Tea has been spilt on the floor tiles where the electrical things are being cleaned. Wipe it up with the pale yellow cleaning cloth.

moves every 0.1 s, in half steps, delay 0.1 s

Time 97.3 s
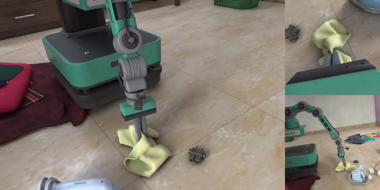C532 R489641396505599487406500467006e471491447

R501524502
hold
hold
hold
hold
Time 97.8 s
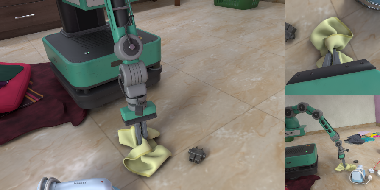C532 R489645397505599487406500467006e471496448

R500500500500500500539
hold
hold
hold
hold
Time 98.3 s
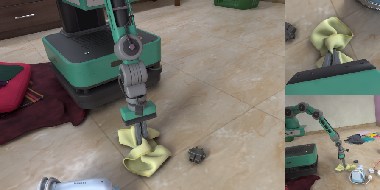C532 R489645397505599487406500466012e471496448

hold
hold
hold
R498498501500500500540
R499476502500500500540
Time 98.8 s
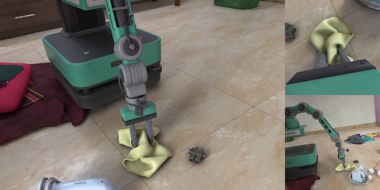C532 R489645397505599487406500467050e471496448

R497446505500500500540
R499414504500500500540
R495398512500500500538
R495386512
R495386512
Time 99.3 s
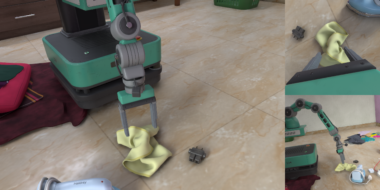C532 R488627398505599486406500467095e471480448

R496400509
R498422509
R500454506
R499480502
hold
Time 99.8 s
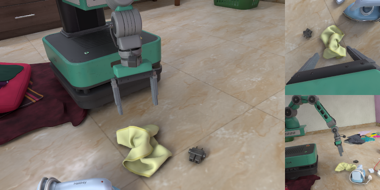C532 R487608401505599486406500467110e469459452

hold
hold
hold
hold
hold
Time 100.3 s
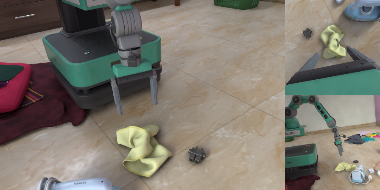C532 R487608401505599487406500467110e469459452

hold
hold
hold
hold
hold
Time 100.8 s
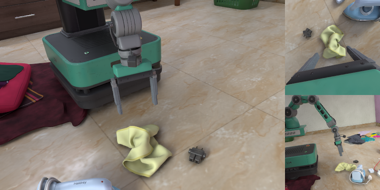C532 R487608401505599487406500467110e469459452

hold
hold
hold
hold
hold
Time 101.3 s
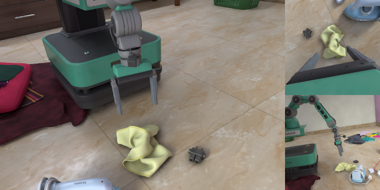C532 R487608401505599487406500467110e469459452

hold
hold
hold
hold
hold
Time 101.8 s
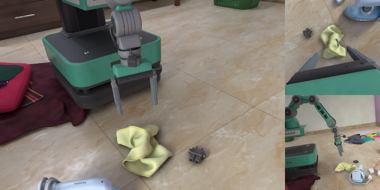C532 R487608401505599487406500467110e469459452

done
